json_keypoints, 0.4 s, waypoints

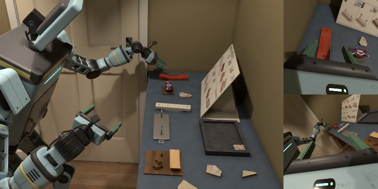R 455 -222 1088, 27 96 -7, 90 -28 -34, 110. L 602 618 948, 83 6 -56, 7 -100 0, 78. Base. Camera 721 -1080 1662, -13 87 -48, 99 15 0
{"right": {"points": [422.6, -336.8, 1096.3, 396.4, -203.6, 1110.0, 513.3, -239.5, 1065.7]}, "left": {"points": [503.1, 610.8, 1014.7, 605.7, 568.9, 947.4, 598.9, 666.7, 947.6]}, "base": [0.0, 0.0, 0.000]}

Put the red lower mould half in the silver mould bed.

{"right": {"points": [422.5, -336.9, 1096.4, 396.2, -203.7, 1110.2, 513.1, -239.5, 1065.9]}, "left": {"points": [527.6, 624.4, 997.5, 632.0, 590.1, 928.8, 618.5, 687.2, 929.7]}}
